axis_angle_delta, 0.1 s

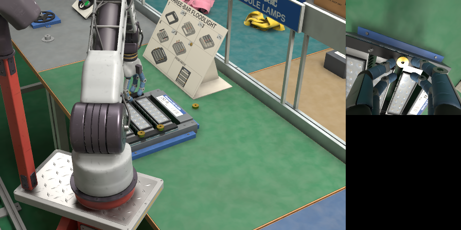R 827 227 78, 0 0 -100, 96 -26 0, 31, tips 18 -23 146, 18 24 146, -18 23 146, -18 -23 146. Base. Camera -666 -590 1128, 76 33 -56, 40 -92 0

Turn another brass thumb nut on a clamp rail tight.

position: 0.9 0.1 0.0; rotation: -0.01 0.01 1.00 32.5; gripper: 3.1; thumb: 0.1 -0.1 0.0; index: 0.0 0.1 -0.1; middle: 0.0 0.0 0.0; ring: 0.0 0.1 -0.1
